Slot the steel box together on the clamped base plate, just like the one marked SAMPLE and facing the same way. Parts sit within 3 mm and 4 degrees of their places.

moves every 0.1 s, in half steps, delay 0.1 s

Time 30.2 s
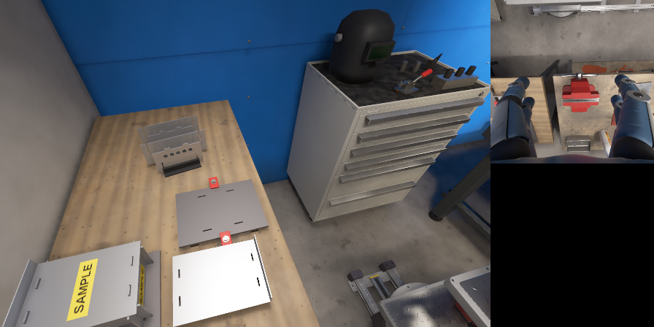C545 R573569226500600500523500403126t518426647i518574647m482574647r482426647e650479273

hold
B500498496
B500492486
B500484471
B500476456
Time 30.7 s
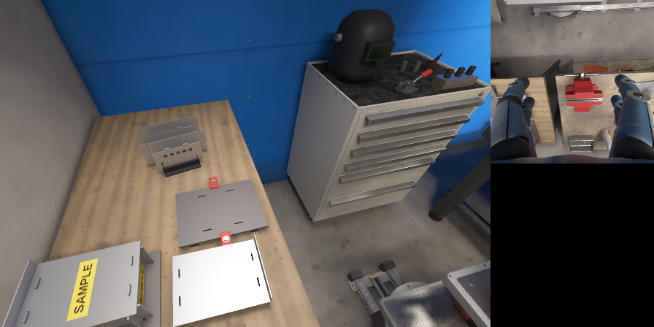C545 R571569234500600500519500402126t518426647i518574647m482574647r482426647e649479278

B501470443
B503464433
B505460425
B507458421
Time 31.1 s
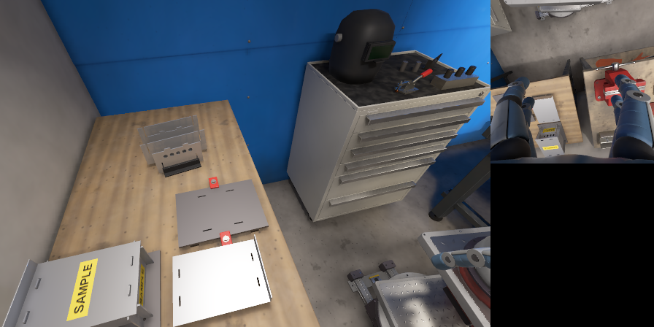C545 R560569273500600500501500400126t518426647i518574647m482574647r482426647e645479302

B509458421
B511460424
B512464430
B513470438
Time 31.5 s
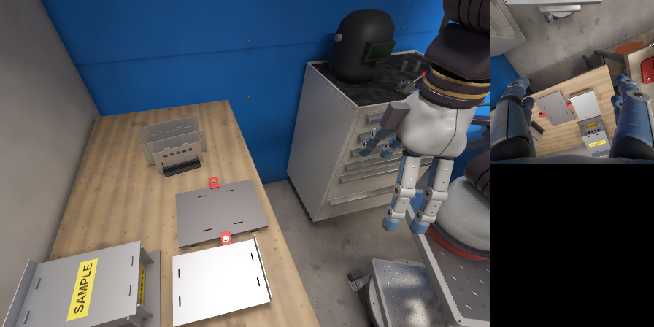C545 R554569315500600500482499402126t518426647i518574647m482574647r482426647e643479325

B512476449
B509482463
B505490478
hold
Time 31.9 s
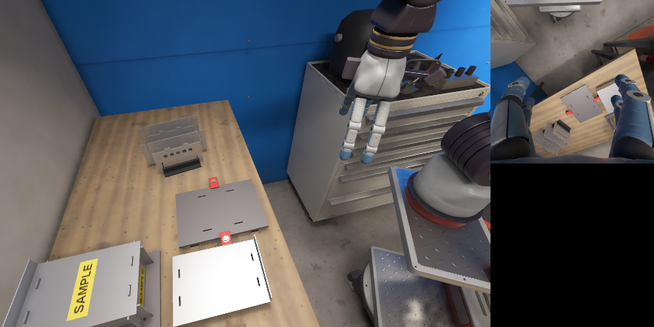C545 R553569345500600499469499405126t518426647i518574647m482574647r482426647e643479345

hold
hold
hold
hold
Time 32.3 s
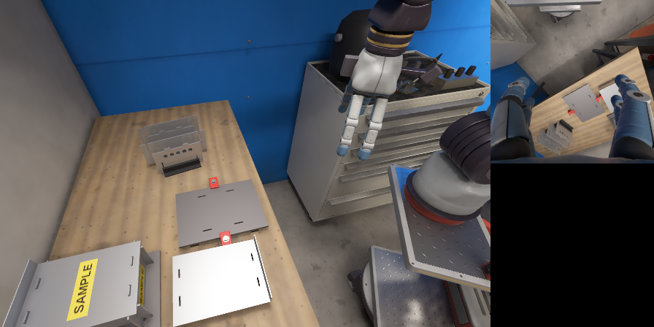C545 R553569346500600500469500405126t518426647i518574647m482574647r482426647e643479346

E505500
E524501
E555502
E591503
E621504
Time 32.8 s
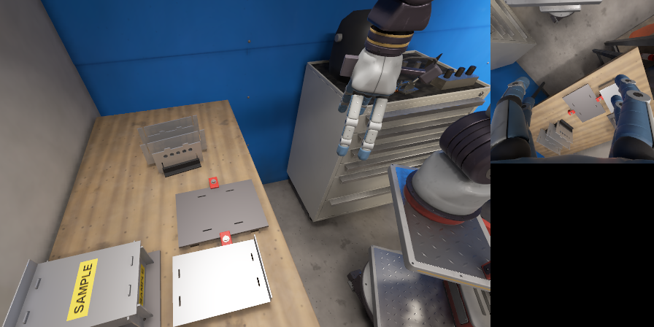C545 R553569346500600500469500405126t518426647i518574647m482574647r482426647e643479346

E638505
E640505
E627504
E599503
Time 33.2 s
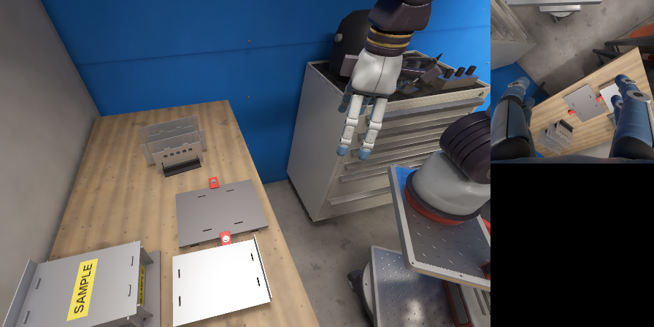C545 R553569346500600500469500405126t518426647i518574647m482574647r482426647e643479346

E562502
hold
hold
hold
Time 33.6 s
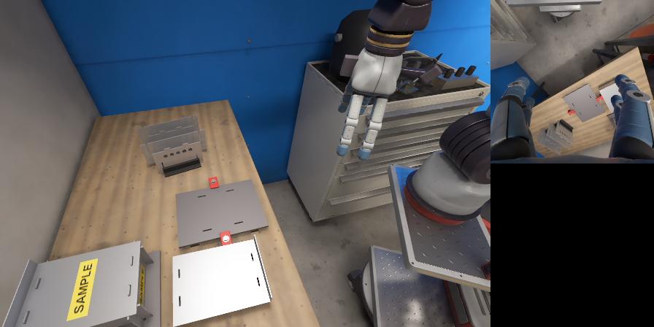C545 R553569346500600500469500405126t518426647i518574647m482574647r482426647e643479346

hold
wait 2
R476510513500496500500t500502500i500499500m500499500r500501500
R448520528500492502500t500505500i500495500m500495500r500505500
R421530543500488502500t500508500i500492500m500492500r500508500
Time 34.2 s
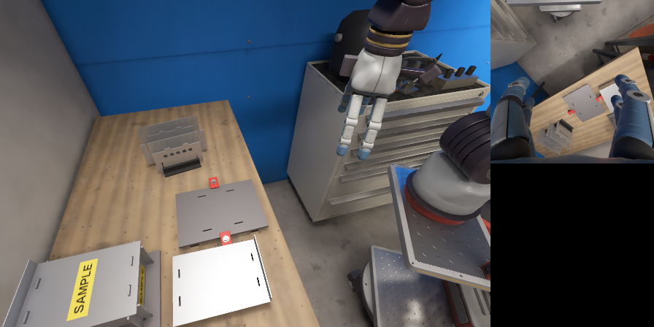C545 R552569346499600500470500405126t518427647i518574647m482574647r482426647e641478346

R408532550503484504500t500510500i500490500m500490500r500510500
R394540554503482504500t500510500i500490500m500490500r500510500
R391540557503480504500t500508500i500489500m500489500r500511500
R389540559503478506500t500506500i500489500m500489500r500511500
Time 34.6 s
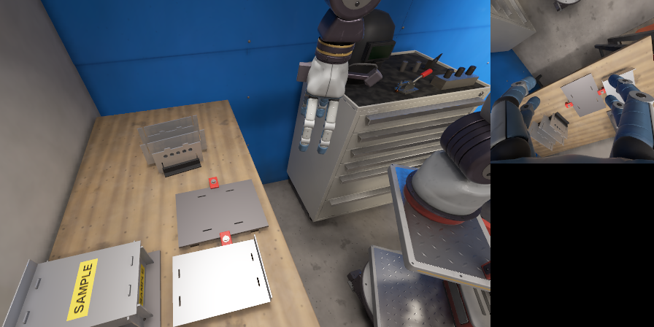C545 R534576356498600501479500402108t518438647i518562647m482562647r482438647e622479347

R389540559503478506500t500505500i500489500m500489500r500511500
R389542559501478506500t500506500i500489500m500489500r500511500
R389542559501476506500t500507500i500489500m500489500r500511500
R389540559501476508500t500508500i500489500m500489500r500511500
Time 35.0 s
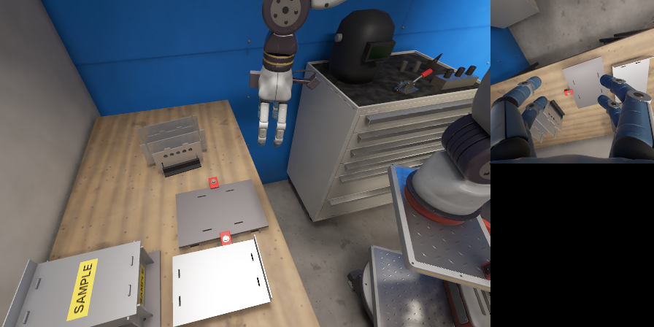C545 R511584368496600501494501400088t518446647i518549647m482549647r482451647e599484352

R389540559503476508500t500508500i500489500m500489500r500511500
R387542560503476506500t500508500i500489500m500489500r500511500
R389540559501476506500t500508500i500488500m500488500r500512500
R389540559501478506500t500508500i500495500m500495500r500505500
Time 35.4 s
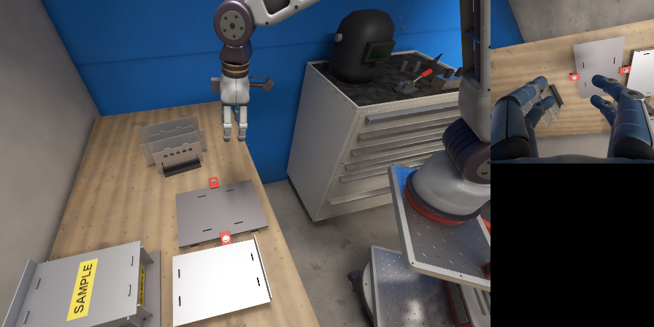C545 R488592380492600501511502401065t518455647i518536647m482537647r482464647e578495359

R389540559501478506500t500509500i500494500m500494500r500506500
R387542560501478506500t500510500
R389540559499480506500t500501499i500497499m500497499r500503499
R393540557499482506500t500508498i500486496m500486496r500514496
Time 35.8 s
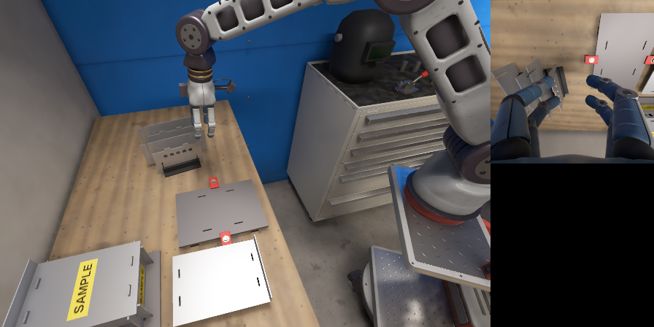C545 R463601394489599499529503404044t518468647i518528647m482528647r482472647e555517369

R398540554501484506500t500502500i500499500m500499500r500501500
R413540545501488504500t500504501
R430540537501494504500t500502500i500501500m500501500r500499500
R450542526t500502500i500503500m500503500r500497500
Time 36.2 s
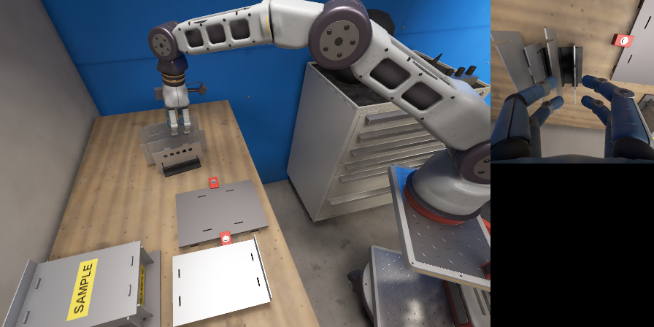C545 R444609404487599498538503407038t518471647i518525647m482525647r482475647e540544376

R466540516i500502500m500502500r500498500
R483526507
hold
hold
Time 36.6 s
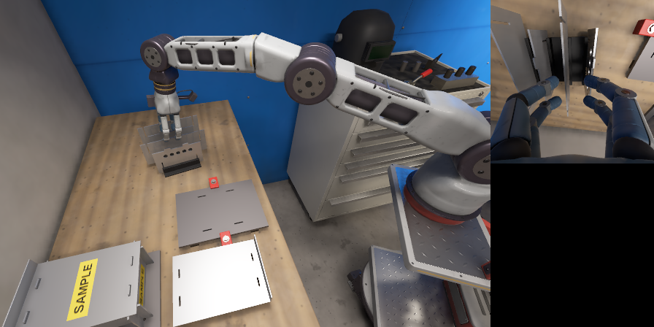C545 R438616407486599498538503408038t518473647i518526646m482526646r482473646e536556378

hold
hold
hold
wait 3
R506510511498500498500t500503500i500497500m500497500r500503500
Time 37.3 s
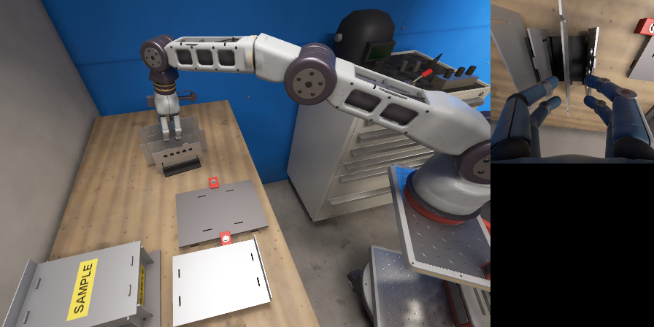C545 R438615407486599498538504408038t518473647i518527646m482527646r482473646e536556377

R512524522t500505500i500496500m500496500r500504500
R513540526498500498500i500496500m500496500r500504500
R509546517t500505500i500496500m500496500r500504500
R506548509t500505500i500496500m500496500r500504500
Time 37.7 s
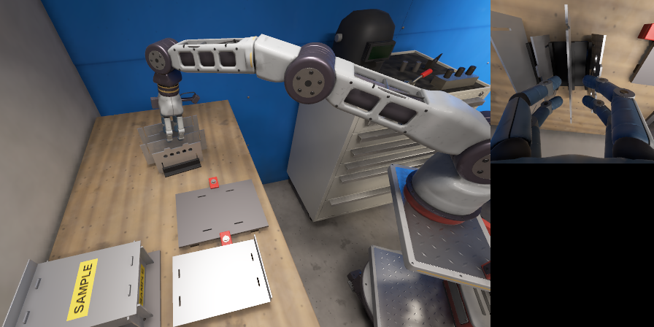C545 R440621410486599497538502408030t518477646i518523646m482523646r482477646e537557380

R503538504t500505500i500496500m500496500r500504500
R500522500t500505500i500496500m500496500r500504500
Rt500505500i500496500m500496500r500504500
Rt500505500i500496500m500496500r500504500
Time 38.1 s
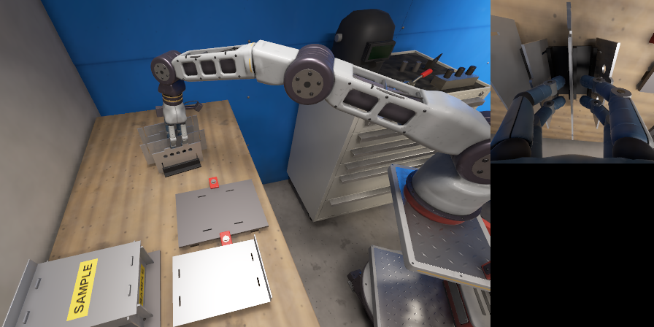C545 R440627411487599496538502408020t518483646i518519646m482519646r482481646e537557380

Rt500505500i500496500m500496500r500504500
Rt500505500i500496500m500496500r500504500
Rt500505500i500496500m500496500r500504500
Rt500505500i500496500m500496500r500504500
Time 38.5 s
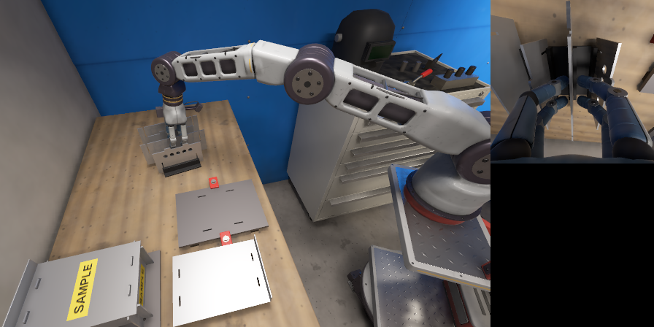C545 R440627411487599497538502408010t518489646i518515646m482515646r482485646e537557380

Rt500505500i500496500m500496500r500504500
Rt500504500i500496500m500496500r500504500
Rt500499500i500495500m500495500r500505500
R500500500i500495500m500495500r500505500
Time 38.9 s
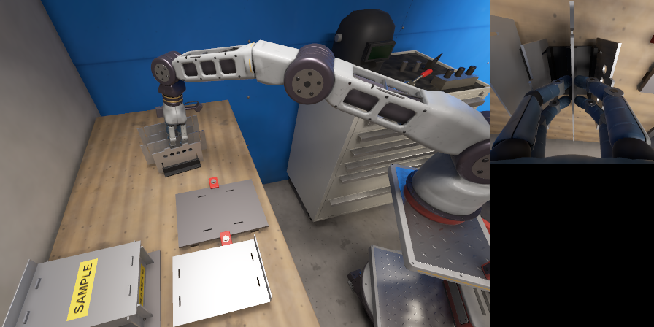C545 R440627411486599497538502408001t518493647i518510646m482510646r482490646e537557380

Ri500501500m500501500r500505500
Rt500509496i500492496m500492496r500508496
Rt500521490i500475486m500476486r500524486
Rt500529482i500462473m500462473r500536473
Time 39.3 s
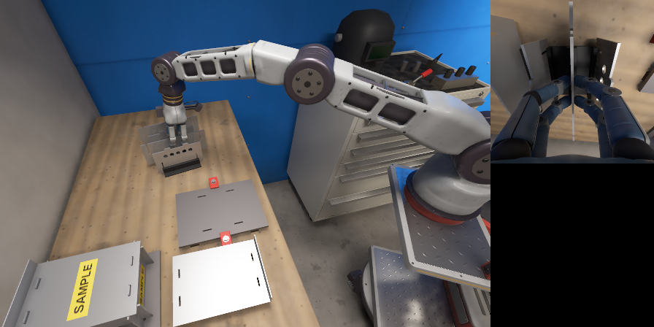C545 R440627411487599497538502408001t518493647i518509647m482509647r482493647e537557380

Rt500529480i500460470m500460470r500538470
Rt500529481m500461471r500537472
R500484500t500528481i500461471
R500456500500500502500
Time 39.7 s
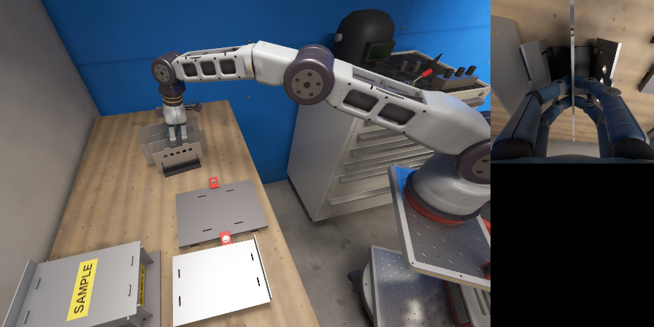C545 R440628411487599497538502408000t518495646i518507646m482507646r482495645e536557380

R500422500501502506500
R502394500501502508500
R502382500501502508500
R504378497501502508500
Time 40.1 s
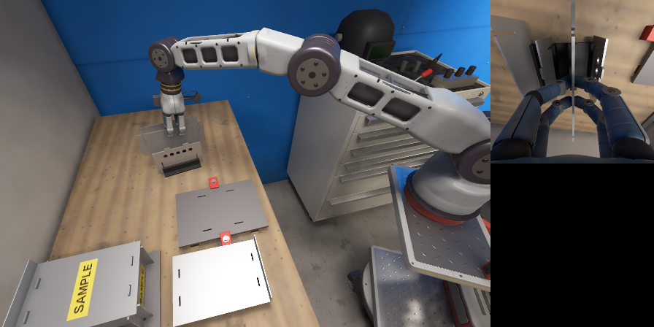C545 R440612411483599498537504407000t518495646i518508646m482507646r482495645e539547379

R515396481500504502500
R533420459497504492500
R548452440496504489500
R555476433497506492500
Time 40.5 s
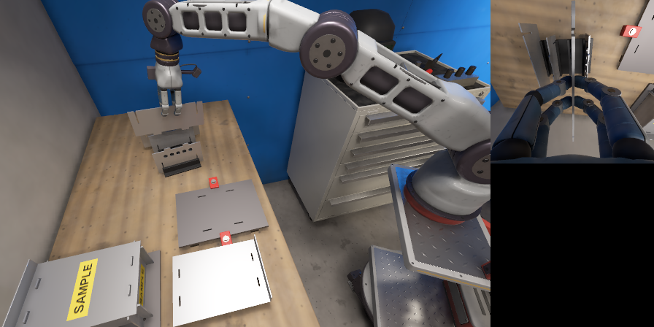C545 R443594407483598498535504407000t518495646i518508646m482507645r482495645e543539377

R563488423499506496500
R570496418500508498500
R577496410500508500500
R577496408500508500500
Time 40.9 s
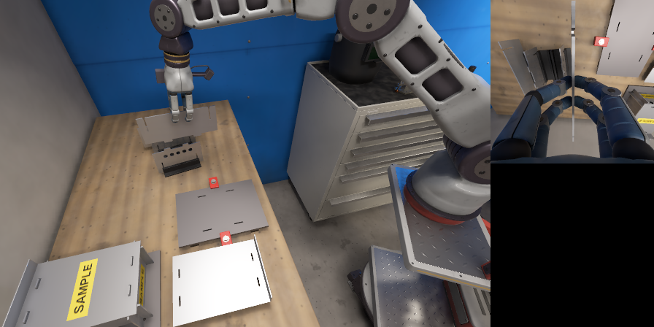C545 R458592390486599497530502405000t518495646i518508646m482507645r482495645e558512365

R575502409500508500500
R573516413500508500500
R565540425500508500500
R548572442
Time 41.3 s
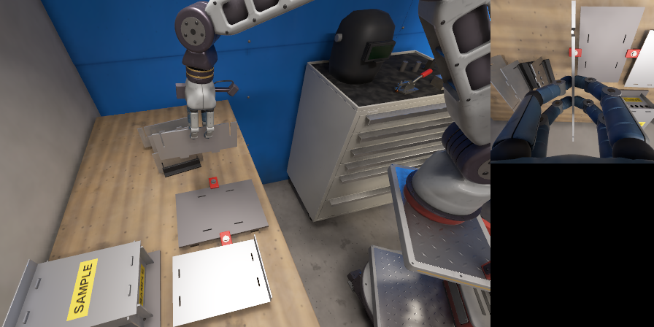C545 R473595372485599499525502403000t518495646i518508646m482507645r482495645e570500356

R530594464500504498500
R515604483
R505594495r500536473
R502576500
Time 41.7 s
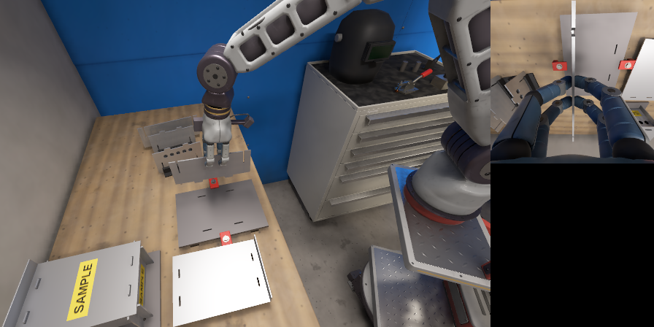C545 R478614366486599499522502403000t518495646i518508646m482507645r482495645e565503355

R500548500
R500520500
hold
hold
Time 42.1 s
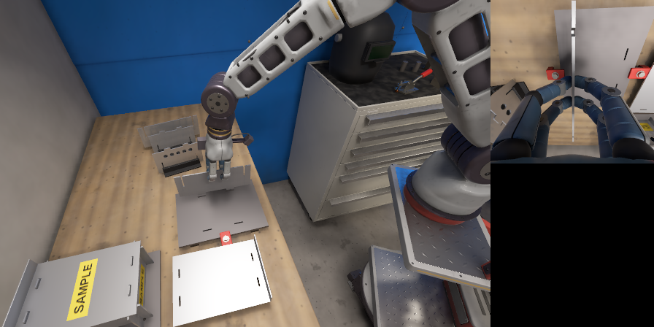C545 R478623366486599499522502403000t518495646i518508646m482507645r482495645e562506355

hold
R500498500498498500500
R498502500
R496506501496496499500
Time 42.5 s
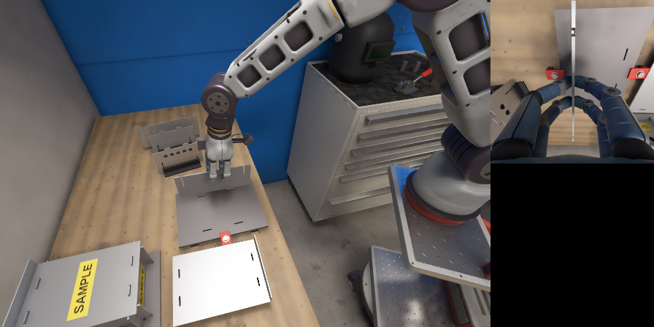C545 R478623366486599498523501403000t518495646i518508646m482507645r482495645e563506355

R496508501494496499500
R498508500
R500508500
R500506500
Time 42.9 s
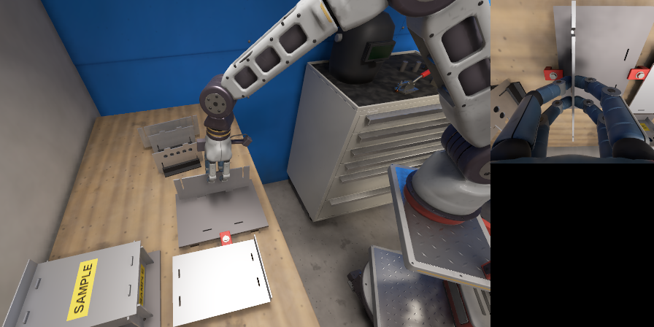C545 R478625365487599495525499403000t518496646i518508646m482507645r482495645e561508356

R500498500t500528481i500460470r500536474
hold
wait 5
R500498502
R501498504
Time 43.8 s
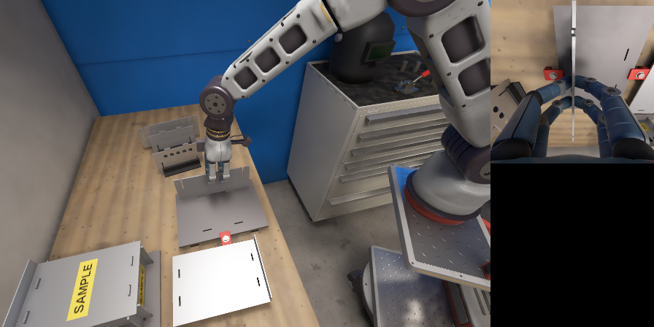C545 R478625365487599495525499403000t518496645i518508646m482507645r482495645e561508356

R501498508
R501498508
R502498510
R501498508
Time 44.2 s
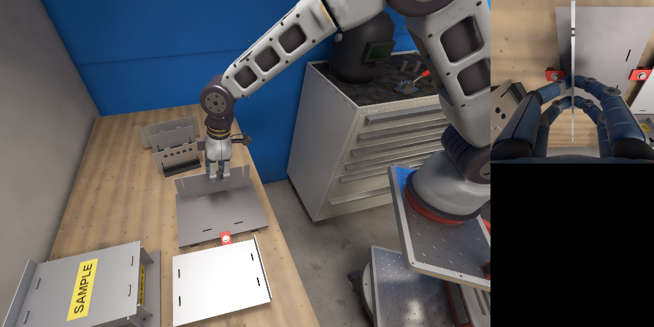C545 R478625367487599495525498403000t519496645i518508646m482507645r482495645e561508357

R499500506
R500500500
R499500496
R501502492
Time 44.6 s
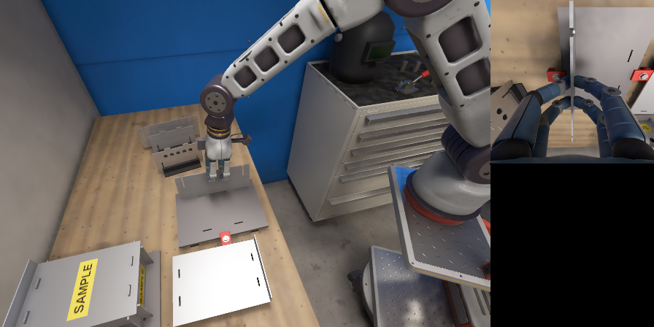C545 R478625367487599495525498403000t519495646i518508646m482506645r482494645e561508358

R500504490
R502506491
R501504496
hold
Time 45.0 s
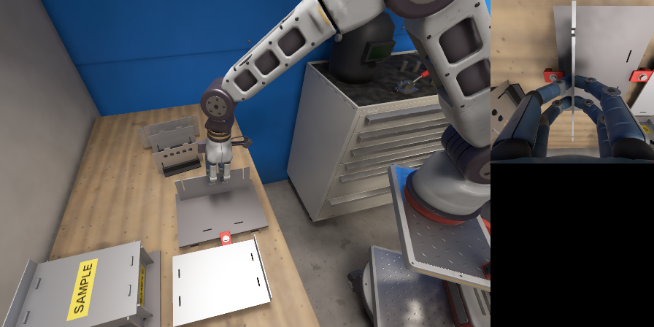C545 R478627366487599495525499403000t519495646i518507646m482507645r482494645e560508357

R500500500500500500500
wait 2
Rt500515491i500477487m500478488r500520489
R500500498t500499500i500499500m500499500r500501500
Ri500501500m500501500r500499500
R500498500
Rt500500499m500500499r500500499
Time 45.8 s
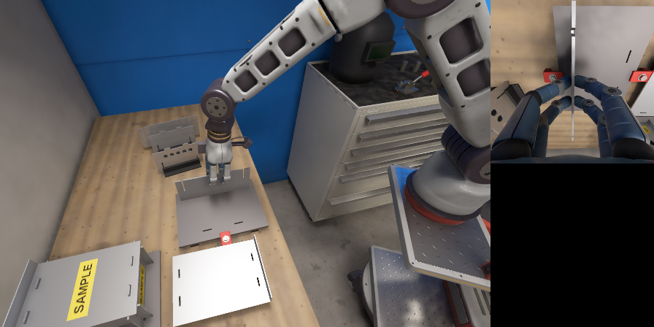C545 R478627366487599495525499403000t519493646i518509646m482508646r482492646e560508357

R500500500i500500499m500500499
Rt500495500i500504500m500504500r500496500
Rt500490500i500509500m500509500r500490500
Rt500489501i500509501m500510501
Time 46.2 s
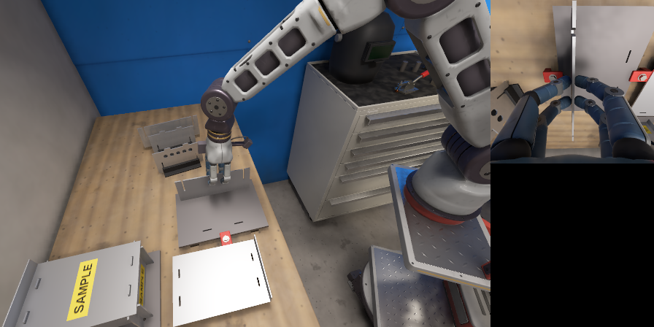C545 R478627366487599495525499403005t519490646i518512646m482511646r482490646e560508357

Rt500494501i500505501m500506501r500493501
hold
R500500502
hold
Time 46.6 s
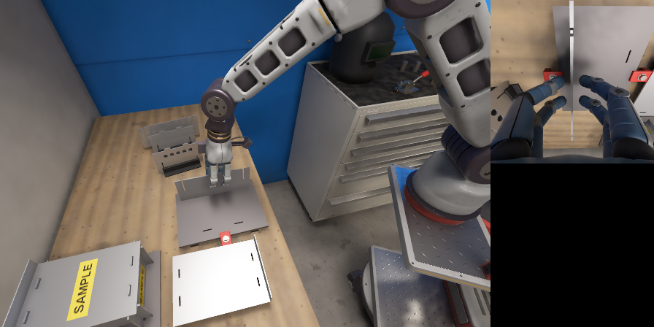C545 R478627366487599495525499403020t519482647i518518647m482518647r482482647e560508357

hold
hold
R500478500t500499500i500501500m500501500r500499500
R498452502t500497500i500503500m500503500r500497500
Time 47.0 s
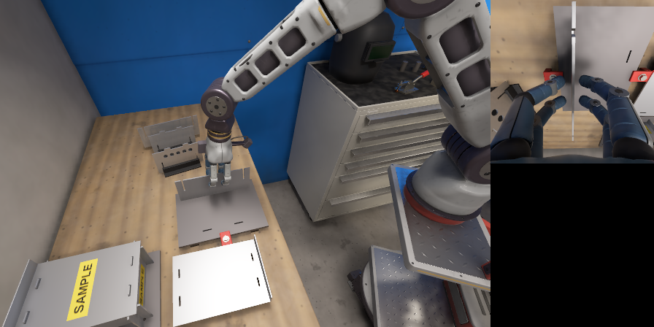C545 R478626366487599495525499403020t519482647i518518647m482518647r482482647e560508357

R495424507
R489418518m500502500r500498500
R472438546501498504500
R455472575501496508500
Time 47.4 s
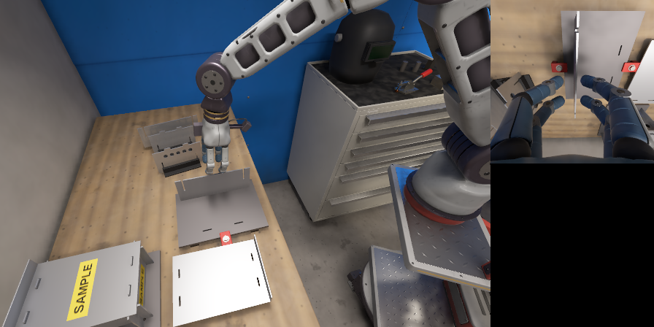C545 R476612368486599495525499403025t519480647i518521647m482521647r482479647e565504357

R444496592502496510500
R442498594502496512500
R442500594502496512500
R445502596503496514500
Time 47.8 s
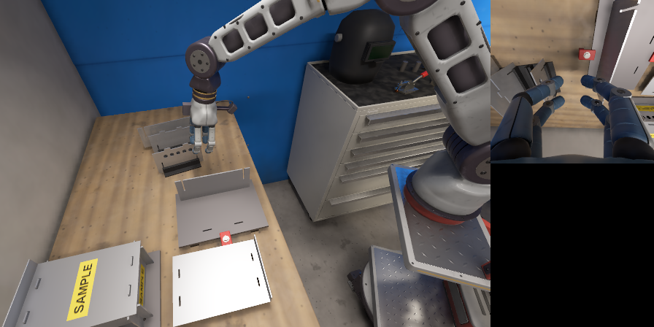C545 R465610386480598496528502404026t519479647i518521647m482521647r482479647e561509364

R445502596503496514500
R444502594503496514500
R442502594503496514500
R442500594503496514500
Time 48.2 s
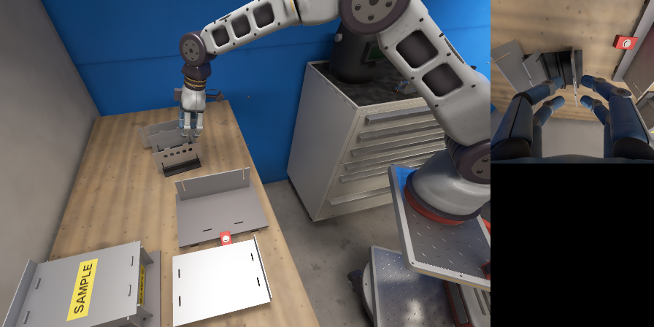C545 R452610408470595497531506405026t519479647i518521647m482521647r482479647e553522377

R443500596502496512500
R444502594502496512500
R447508589502496510500
R451512578500498510500
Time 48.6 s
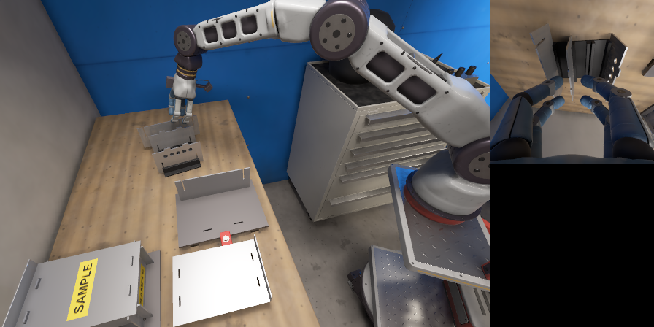C545 R442610425464593497533509406026t519479647i518521647m482521647r482479647e548534385

R464526558
R478532537501500504500
R489526516
hold
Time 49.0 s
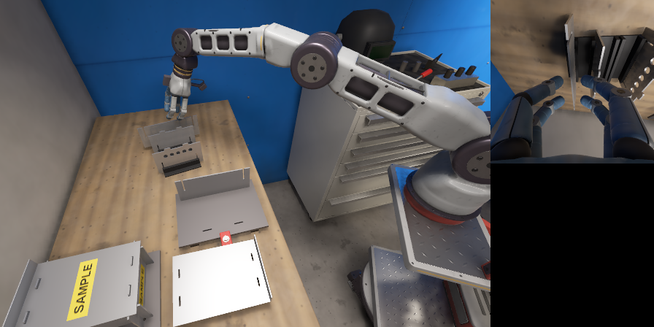C545 R435615435461592496533510406026t519479647i518521647m482521647r482479647e543554393

hold
hold
hold
R500518500t500504500i500495500m500496500r500504500
R500538502498498498500t500506500i500494500m500494500r500505500
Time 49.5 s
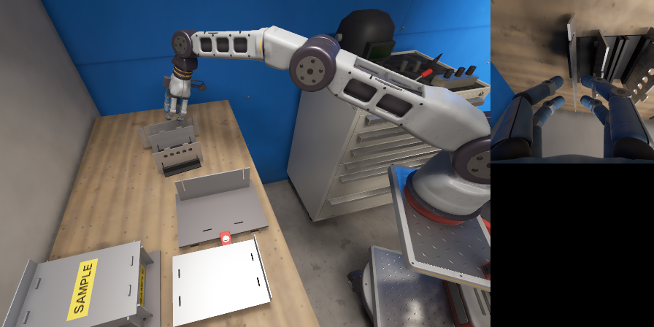C545 R435616436461592497533511406026t519479647i518521647m482521647r482479647e542556393

R500552502i500494500r500505500
R500550502t500506500i500494500m500494500r500506500
R500536498t500505500i500494500m500494500r500506500
R500526500t500505500i500494500m500494500r500506500
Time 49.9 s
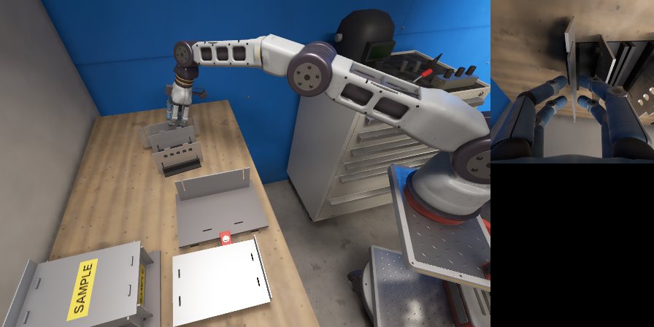C545 R435625436462592495534509406011t519487647i518514647m482514647r482485647e542560394

R500512500t500505500i500493500m500494500r500506500
Rt500505500i500493500m500494500r500506500
Rt500505500m500494500r500506500
Rt500506497i500490495m500491496r500508496
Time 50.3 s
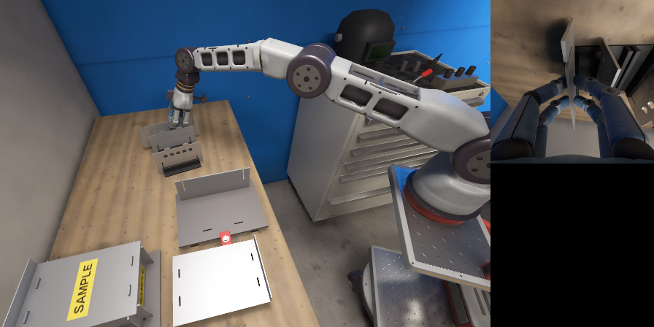C545 R435627436462592495534509406000t519492647i518508648m482508647r482491647e542561394

Rt500517490i500474484m500476485r500524485
Rt500527482i500461471m500463472r500537473
Rt500529480i500459468m500461470r500539470
Ri500460469m500462471
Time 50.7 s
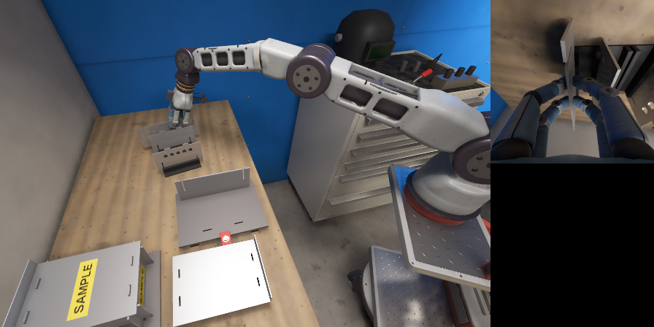C545 R435628436462592495534509406000t519493646i518506647m482506646r482493646e541561394

Rt500528481r500538471
Rr500538472
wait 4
R500494500
hold
hold
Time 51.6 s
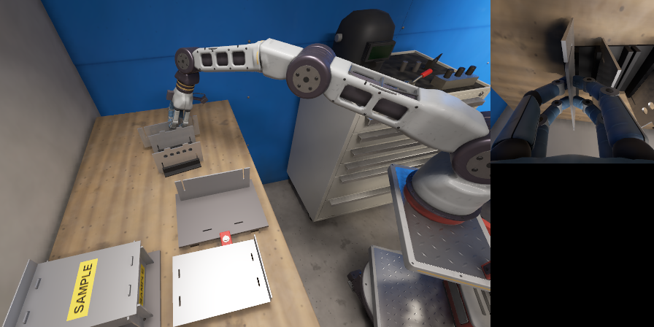C545 R435628436462592495534509407000t519494646i518506646m482506646r482493646e541561394

hold
R500470500500500502500
R500440500501502504500
R500406502503502506500
